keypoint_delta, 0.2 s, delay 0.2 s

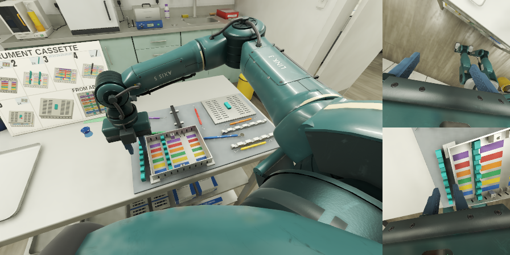R -166 383 281, 1 100 0, 96 -1 28, 29. L -480 136 -104, 0 100 0, 81 0 58, 110. Base. Head -35 46. Camera 465, 0 72 70, 100 0 0

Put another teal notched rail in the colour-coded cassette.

R497501498501500501501500500 L500500500 B500500500
